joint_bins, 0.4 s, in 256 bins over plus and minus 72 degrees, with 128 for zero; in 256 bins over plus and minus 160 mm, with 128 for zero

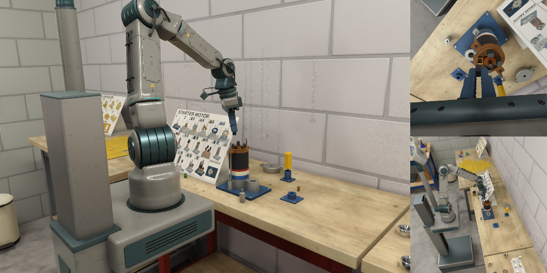R joints -74 19 -68 118 14 49 36, 472 82 251, 13 -11 -99, 59 80 -1, 8. Torso joints 579. Base. Camera -403 -743 500, 65 73 -22, 74 -67 -3

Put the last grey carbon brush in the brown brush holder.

141 139 136 129 141 122 126 0 129 128 128 128
